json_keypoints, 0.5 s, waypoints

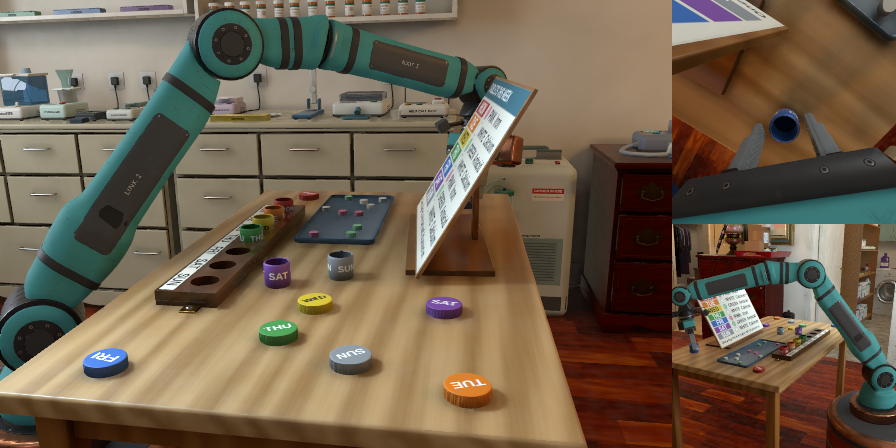R 900 225 796, -15 -9 -99, -50 87 0, 56. Camera 489 -1068 1091, 9 96 -26, 99 -10 -3
{"arm": {"points": [917.0, 235.7, 914.6, 918.4, 192.3, 796.5, 880.6, 258.1, 796.2]}}

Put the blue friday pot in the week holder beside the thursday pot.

{"arm": {"points": [916.4, 235.3, 911.7, 908.1, 209.2, 793.5, 890.2, 240.3, 793.4]}}
